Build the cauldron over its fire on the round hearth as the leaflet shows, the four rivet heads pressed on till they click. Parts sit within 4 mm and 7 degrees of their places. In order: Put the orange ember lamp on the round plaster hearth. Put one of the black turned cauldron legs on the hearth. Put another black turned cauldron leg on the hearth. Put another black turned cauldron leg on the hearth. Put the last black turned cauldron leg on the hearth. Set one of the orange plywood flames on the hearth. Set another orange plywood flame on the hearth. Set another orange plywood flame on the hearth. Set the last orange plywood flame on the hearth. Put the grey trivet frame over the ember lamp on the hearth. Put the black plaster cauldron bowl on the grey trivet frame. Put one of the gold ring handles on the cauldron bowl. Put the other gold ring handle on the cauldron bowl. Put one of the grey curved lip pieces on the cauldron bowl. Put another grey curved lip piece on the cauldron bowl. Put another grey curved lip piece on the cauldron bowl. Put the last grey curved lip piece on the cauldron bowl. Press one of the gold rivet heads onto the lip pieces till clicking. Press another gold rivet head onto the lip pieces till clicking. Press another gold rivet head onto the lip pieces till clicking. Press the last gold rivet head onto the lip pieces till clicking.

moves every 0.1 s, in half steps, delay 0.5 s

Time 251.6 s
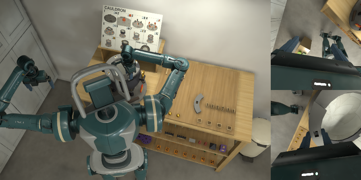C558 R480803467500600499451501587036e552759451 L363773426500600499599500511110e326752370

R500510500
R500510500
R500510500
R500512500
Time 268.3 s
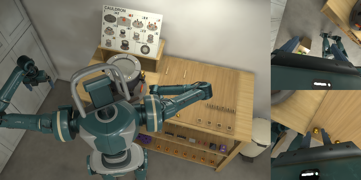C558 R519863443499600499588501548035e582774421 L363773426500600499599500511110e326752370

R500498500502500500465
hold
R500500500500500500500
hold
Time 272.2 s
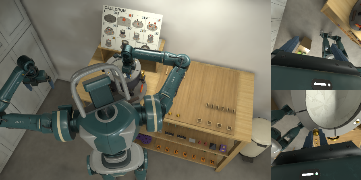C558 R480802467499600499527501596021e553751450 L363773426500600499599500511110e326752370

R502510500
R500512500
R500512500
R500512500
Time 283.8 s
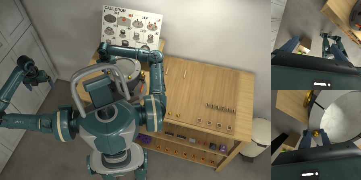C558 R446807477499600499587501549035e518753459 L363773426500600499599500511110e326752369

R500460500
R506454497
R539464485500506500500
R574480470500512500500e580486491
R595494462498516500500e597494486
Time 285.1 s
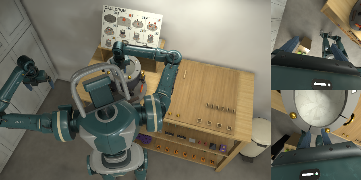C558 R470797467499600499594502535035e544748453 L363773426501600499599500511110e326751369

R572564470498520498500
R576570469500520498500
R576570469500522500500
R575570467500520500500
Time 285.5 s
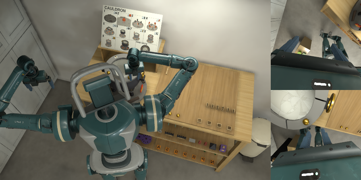C558 R490801459499600499598501517035e564751443 L363773426501600499599500511110e326751369

R575570467500518498500
R576570469500518498500
R576570469500518500500
R575572467500516500500
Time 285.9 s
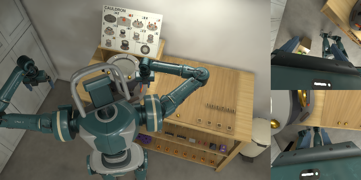C558 R506814452499600499600501502035e578758430 L363773426501600499599500511110e326751369

R573572468500514498500
R570574470500512498500
R564574472500510500500
R548568480500506500500
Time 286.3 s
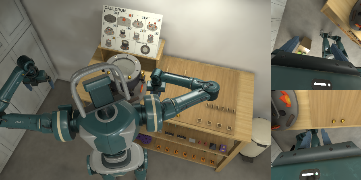C558 R522830445499600499599501487035e589763411 L363773426501600499599500511110e326751369

R531560487500504500500
R514544495
R504528498
R500512498
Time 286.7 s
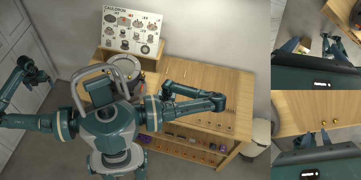C558 R538846438499600499597501476035e593763395 L363773426500600499599500511110e326751369

hold
R500500500
hold
hold
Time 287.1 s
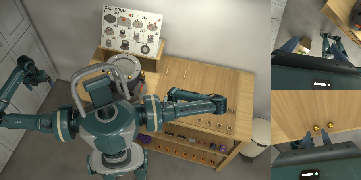C558 R545859435498600499596501472035e594764394 L363773426500600499599500511110e326751369

R500506502
R500514504500500498500
R500520502
R500524500
R500522498
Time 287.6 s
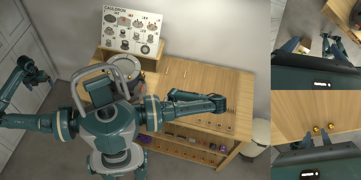C558 R545861435498600499596501472035e593764394 L363773426500600499599500511110e326751369

R500516500
R500508500
hold
hold
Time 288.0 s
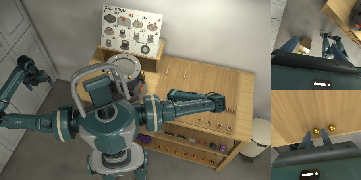C558 R545864435499600499596500472035e593765397 L363773426500600499599500511110e326751369

R500500500500500500465
hold
hold
hold
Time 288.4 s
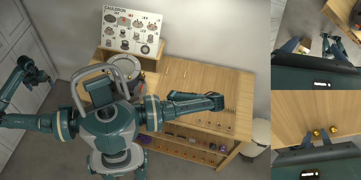C558 R545867435499600499596500472035e592766399 L363773426500600499599500511110e326751369

hold
hold
R500488500
R498470502
R493448511
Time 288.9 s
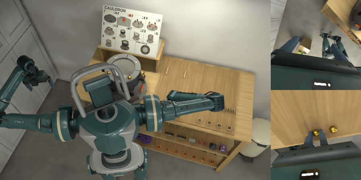C558 R545867435499600499596500472021e592766399 L363773426500600499599500511110e326751369

R484428521
R473416532
R463414541
R458414548
R456414552500500502500
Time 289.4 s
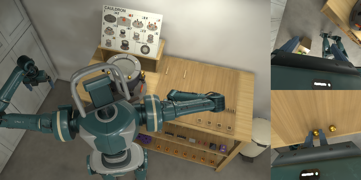C558 R545864435499600499596500472021e593765397 L363773426500600499599500511110e326751369

R456416552e487490555
R454418552e481484564
R454418552
R454420552
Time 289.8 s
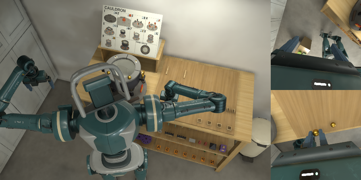C558 R540847442499600499596500472021e593763397 L363773426500600499599500511110e326751369

R454420554
R453424556
R447428559
R445434561502498500500e448470567
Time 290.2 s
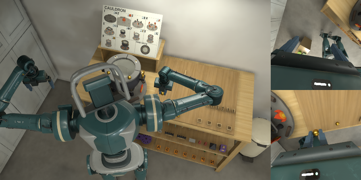C558 R531828453499600499596501472021e590762408 L363773426500600499599500511110e326751369

R443440565e443466563
R440452569e433470564
R436466574
R432482576
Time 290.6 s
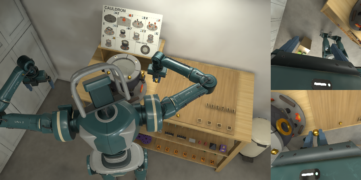C558 R521810465499600499596501473021e583757423 L363773426500600499599500511110e326751369

R434496576
R438510572
R454524554
R471534535
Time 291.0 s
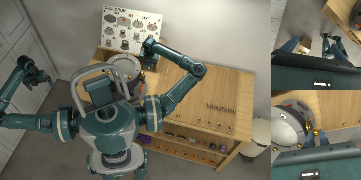C558 R508797480499600499596501473021e569751438 L363773426500600499599500511110e326751369

R487534517
R497526506
R500514500
R500506500
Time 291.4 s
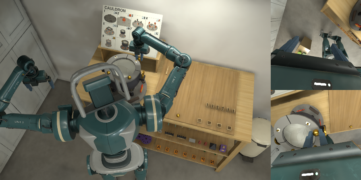C558 R493795496499600499596501473021e552749450 L363773426500600499599500511110e326751369

hold
hold
hold
R500502500
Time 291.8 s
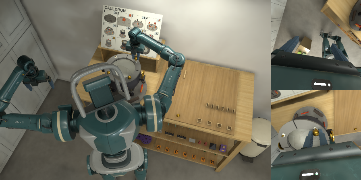C558 R489801501499600500596501473021e547752453 L363773426500600499599500511110e326751369

R502506500
R502510502
R500512502
R500512500
R500512500
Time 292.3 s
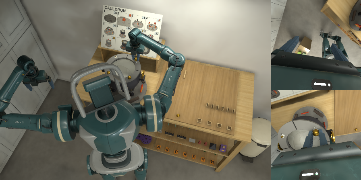C558 R489802501499600500596501473021e547753453 L363773426500600499599500511110e326751369

R500510500
R500512500
R500512500
R500512500
